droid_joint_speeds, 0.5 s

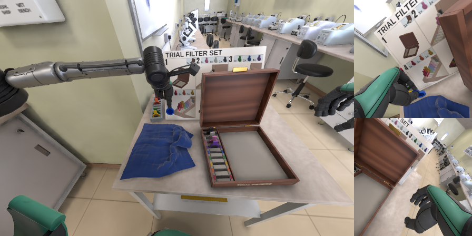R joints 83 79 -53 117 80 -72 23, 519 -294 180, 1 0 -100, 97 25 1, 40, tips 15 19 124, 21 74 125, 4 74 125, -12 75 122, -28 77 109. L joints 122 53 -104 114 64 -80 84, 556 189 134, 0 -1 -100, -94 -33 0, 0, tips 15 -39 124, 17 -56 126, 6 -44 70, -10 -41 62, -22 -40 56. Torso joints 175. Base. Head 17 31. Camera 179 26 424, 70 25 -67, 28 -96 -6

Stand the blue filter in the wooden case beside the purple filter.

[0.00, 0.00, 0.00, 0.00, 0.00, 0.00, 0.00, 0.58, 0.000, 0.000, 0.000, 0.000, 0.000, 0.000, 0.000, 0.000, 0.000, 0.000, 0.000, 0.000, 0.000, 0.000, 0.000, -0.01, -0.52, 0.09, 0.17, 0.07, -0.28, 0.58, 1.00, 0.000, 0.000, 0.000, 0.000, 0.000, 0.000, 0.000, 0.000, 0.000, 0.000, 0.000, 0.000, 0.000, 0.000, 0.000, 0.001, 0.000, 0.000, 0.000, 0.00, 0.00]
